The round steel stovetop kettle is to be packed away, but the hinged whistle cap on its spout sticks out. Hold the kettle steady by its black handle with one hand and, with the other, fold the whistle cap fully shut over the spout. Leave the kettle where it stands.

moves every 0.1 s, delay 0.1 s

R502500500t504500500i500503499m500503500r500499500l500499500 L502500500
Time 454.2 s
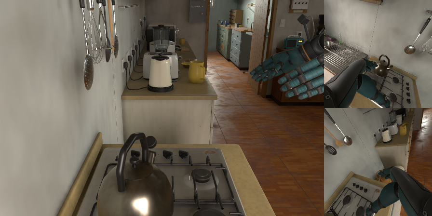C521 R585561493422558475482518597096t515488623i521606624m504606625r487607622l472604602e664535534 L578545415445562556574505567096t515512623i521394624m504394625r487393622l472396602e610549348

Rt519510501i501508497m500516496r500491501l500490505
Rt517520502i502506497m500516495r499484503l497486506
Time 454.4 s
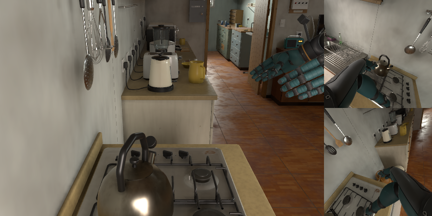C521 R586561493423558475482518597096t517488623i521607624m504608625r487606622l472603603e664535534 L578545415446562556574505567096t515512623i521394624m504394625r487393622l472396602e610549348

Rt510536503i502506497m500516494r497484502l496486506
Rt501537500i502506497m500515493r497484501l497485504
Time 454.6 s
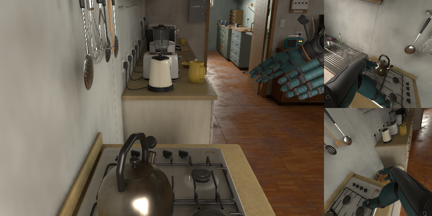C521 R586561493423558475482518597096t531501625i522610622m504621622r487595624l470593608e664535534 L578545415446562556574505567096t515512623i521394624m504394625r487393622l472396602e610549348

Rt500539493m500512494r498484500l498485503
Rt501538488i501507497m500510495r500484499l499485502
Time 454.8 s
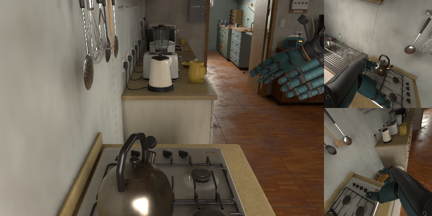C521 R586561493423558475482518597075t531532625i523613621m504632616r484583624l468582610e664535534 L578545415446562556574505567096t515512623i521394624m504394625r487393622l472396602e610549348

Rt501535483i500506497m500507497r501485498l501486501
Rt500531478i500506497m500505498r502485497l504487500
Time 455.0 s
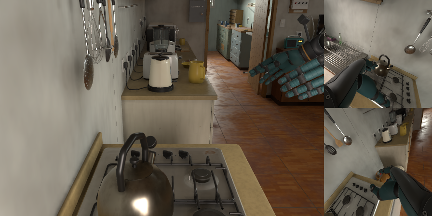C521 R586561493423558475482518597057t532555616i524617619m504637614r485573623l467573611e664535534 L578545415446562556574505567096t515512623i521394624m504394625r487393622l472396602e610549348

Rt500527474i500506496m501505497r502485496l505487499
Rt500518478i501506496m501505497r502486495l505488498
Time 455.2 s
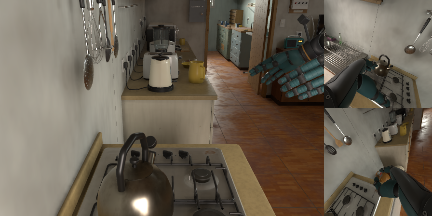C521 R586561493423558475482518597045t532569605i524619618m504639613r486566622l470567611e664535534 L578545415446562556574505567096t515512623i521394624m504394625r487393622l472396602e610549348

Ri501506496m500505497r502486494l504487497
Rt502503494r502487493l504488496
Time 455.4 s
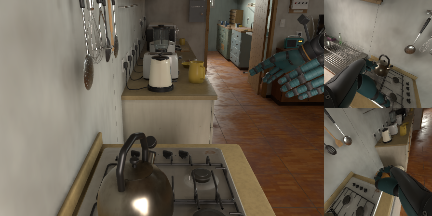C521 R586561493423558475482518597035t533581590i524620618m504643611r487557618l473559610e664535534 L578545415446562556575505567096t515512623i521394624m504394625r487393622l472396602e610549348

Ri500506496r502487492l505488495
Rt504500499i500506496r502488492l505489495
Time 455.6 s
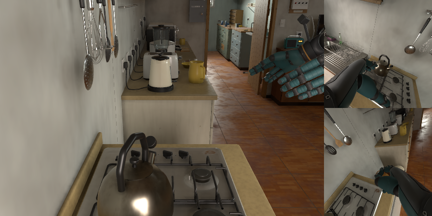C521 R586561493423558475482518597036t534583587i524622616m504645610r488548614l476551607e664535534 L578545415446562556575505567096t515512623i521394624m504394625r487393622l472396602e610549348

Rt504500499i500506496r502489491l504489494
R503499499t504500499i501506496r502490490l504490493
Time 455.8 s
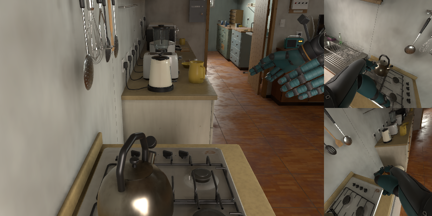C521 R586561493423558475482518597038t537583586i524627613m504645610r490539607l479542603e664535534 L578545415446562556575505567096t515512623i521394624m504394625r487393622l472396602e610549348

Rt504501498i501506496r501490490l503490493
Rt504501498i501505496r501491489l504492493
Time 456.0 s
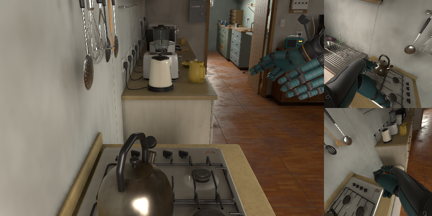C521 R586561493423558475482518597039t540583586i525630611m504645610r491533601l480535598e664535534 L578545415446562556575505567096t515512623i521394624m504394625r487393622l472396602e610549348

Rt504501497i500505495r501492489l504495494
Rt504500498i500506494r501493489l503498495
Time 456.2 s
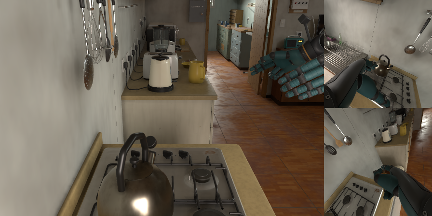C521 R586561493423558475482518597040t542584584i525633608m504645610r492527594l481530594e664535534 L578545415446562556575505567096t515512623i521394624m504394625r487393622l472396602e610549348

R500500499501499501500t503501498i500505495r501495490l503499497 L500498499499501501500t500497501i500503501m500503500r500503500l500502501
R495503494503494503500t503501498r500497492l505501497 L494492496496502503500t500492501i500508501m500509500r500509500l500506503e496503499
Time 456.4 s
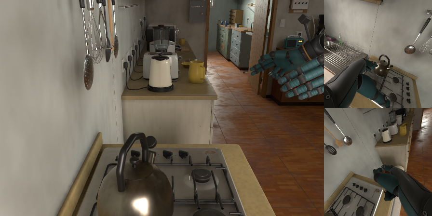C521 R586561493422558475482518597040t544584583i525633608m504645610r492524589l482529592e664535534 L577545415446562556575505566096t515512623i521394624m504394625r487393622l472396602e610549348

R489506487505489505500t503501498i501505495r500499494l505501497 L486486492493504506500t500488501i500511501m500512500r500512500l500508504e495507499
R484507482507486506500t503501498i501504496r500500495 L477484490490506507500t500488500i500512500m500512500r500512500e490512497
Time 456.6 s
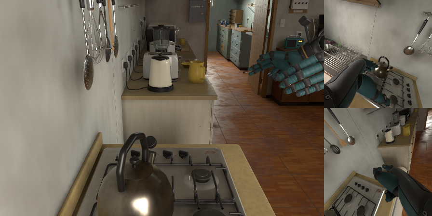C521 R583562490423556471473513595041t546585581i525636606m504645610r492523584l483528590e662537535 L574542413445563555576512563087t515504625i521403626m504402625r487401622l472401605e608551348

R481508479507486507500t503501497r500501495l505501497 L470485488489506508500t500489500i500511500m500512500r500512500l501505502e488515497
R479509478507485507500t503501497r499501495 L467490488489506509500t500488500i500511500m500512500r500512500l501507503e487520497
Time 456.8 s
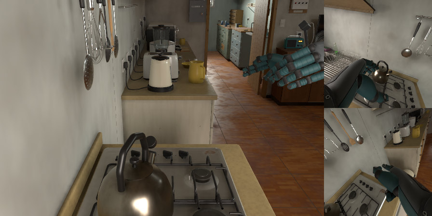C521 R578564485423554465462506592041t548585580i526637604m504645610r493523581l483528589e658539534 L567538410444564552579522558073t515497624i521410625m504409625r488409622l472404606e605554348

R479508478507485507500t502501497r499501496l504502497 L466495489490506509500t500494500i500502500m500501500r500506500l500509503e489524497
R480508479507486507500t501501497r499501496l504502497 L466500490490505508500t501482499i500508500m500504500r500505500l500510502e493525497
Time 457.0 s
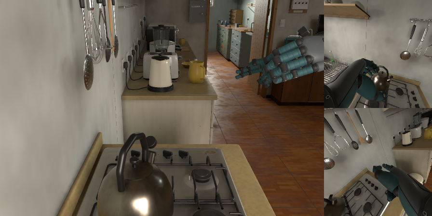C521 R574566481425553461454500589041t549586578i526638604m504645610r492524578l484528588e656540534 L561538408443565551580529553062t515492624i521415626m504415625r488415622l473407608e604556347

R480508479507485507500r499501496 L466505491489505508500t500497500i500503500m500504500r500503500e493527498
R480508478507485507500r499501495l504501497 L466508492489506509500t500492500i500505500m500504500l500503500
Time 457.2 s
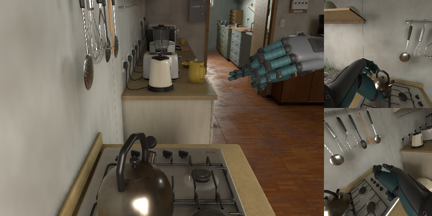C521 R568568475428551454442491581040t550587576i526638604m504645610r492525575l484528586e651544534 L550538406441565547580540545051t516483624i521418626m504416625r488417622l473416609e601565347

R479507479507486507500t501500501r499501496l504501496 L467510493489506509500t501481497i500512499m500509499
R478507479507486507500r500502496 L467513494490505509500t500503500i500501500m500502500
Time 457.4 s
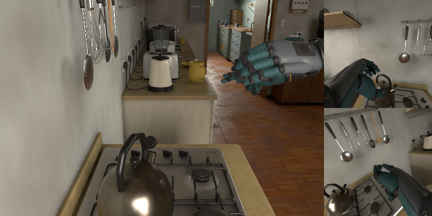C521 R563570470431551449434484573040t550587576i526638604m504645610r492527573l484528584e647547533 L542541404439565545579548537044t516479624i521421626m504419625r488418622l472416609e599572347

R479508479507485507500i500501499r500502496l504501497 L468515495490505509500i500498500e503528502
R480508479507485507500r499502496l504501496 L469515496489506509500t499514501
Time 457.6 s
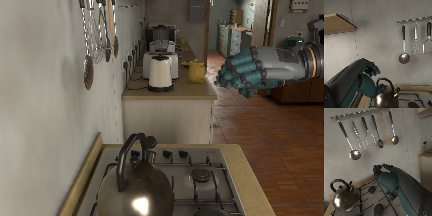C521 R559571466434550445428478566040t551587577i526638604m504645610r492528571l485528583e645549532 L536543403437565543578554532040t516477624i521424625m504421625r488418622l472416609e600575347

R479507479507485507500r499502496 L469516496489506508500
R479508479507486507500r499502496l503501497 L469518496490506508500m500499500
